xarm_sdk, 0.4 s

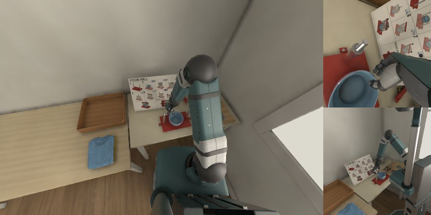R 482 105 85, -14 -36 -92, 71 62 -35, 23, tips 15 28 125, 21 66 125, 4 66 125. Base. Head 2 56. Camera 10 175 863, 55 2 -83, 3 -100 0
arm.set_servo_cartesian([482.2, 104.8, 84.6, -159.5, 9.9, 134.7])
arm.set_gripper_position(204)
arm.move_thumb(15.2, 27.6, 124.5)
arm.move_index(21.3, 65.6, 125.3)
arm.move_middle(4.1, 65.6, 124.9)
base.move(0.0, 0.0, 0.0)
head.move(1.6, 56.4)

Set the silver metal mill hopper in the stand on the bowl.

arm.set_servo_cartesian([519.3, 50.2, 121.9, -160.8, 2.4, 102.7])
arm.set_gripper_position(307)
arm.move_thumb(15.2, 20.6, 124.5)
arm.move_index(21.3, 73.1, 125.3)
arm.move_middle(4.1, 73.6, 124.9)
